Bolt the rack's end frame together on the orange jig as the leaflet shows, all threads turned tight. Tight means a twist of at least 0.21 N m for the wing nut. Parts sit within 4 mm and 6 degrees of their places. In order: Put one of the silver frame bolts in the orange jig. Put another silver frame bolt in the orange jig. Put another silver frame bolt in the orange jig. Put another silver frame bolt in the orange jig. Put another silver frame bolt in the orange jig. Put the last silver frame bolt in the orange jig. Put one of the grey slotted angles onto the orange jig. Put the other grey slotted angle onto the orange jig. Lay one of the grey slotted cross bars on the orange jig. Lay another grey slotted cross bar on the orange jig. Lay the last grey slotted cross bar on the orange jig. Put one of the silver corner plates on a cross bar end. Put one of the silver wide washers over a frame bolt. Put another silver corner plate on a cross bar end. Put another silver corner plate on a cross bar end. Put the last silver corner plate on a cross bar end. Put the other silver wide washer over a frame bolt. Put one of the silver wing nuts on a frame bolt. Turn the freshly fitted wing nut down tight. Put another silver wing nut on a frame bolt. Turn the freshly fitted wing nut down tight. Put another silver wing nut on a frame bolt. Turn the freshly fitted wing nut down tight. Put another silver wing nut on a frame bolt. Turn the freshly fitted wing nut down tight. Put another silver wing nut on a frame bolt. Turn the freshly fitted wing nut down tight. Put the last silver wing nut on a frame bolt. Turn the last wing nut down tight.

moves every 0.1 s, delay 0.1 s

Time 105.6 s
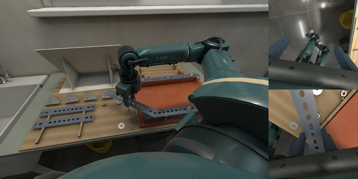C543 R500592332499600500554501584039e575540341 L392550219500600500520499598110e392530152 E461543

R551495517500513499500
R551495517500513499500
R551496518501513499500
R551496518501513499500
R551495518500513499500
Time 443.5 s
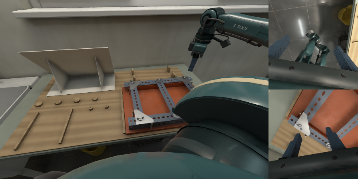C543 R573568368500600500452501412069e611522302 L392550219500600500520500598110e392530152 E461543

R490484470500491501536
R493491481500495501500
R496496491499498500500
R499499498499499500500
hold
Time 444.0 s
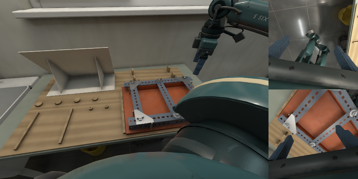C543 R570562356500600501462501407109e613520297 L392550219500600500520500598110e392530152 E461543

hold
hold
hold
hold
hold
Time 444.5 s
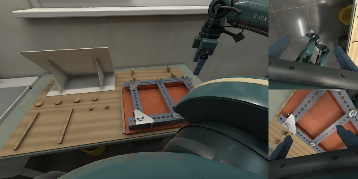C543 R570562356500600500462500407109e613520297 L392550219500600500520500598110e392530152 E461543

hold
hold
hold
hold
hold
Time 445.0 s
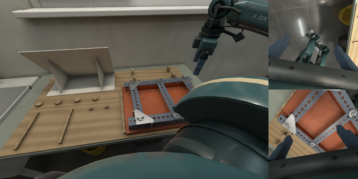C543 R570562356500600500462500407109e613520297 L392550219500600500520500598110e392530152 E461543

done
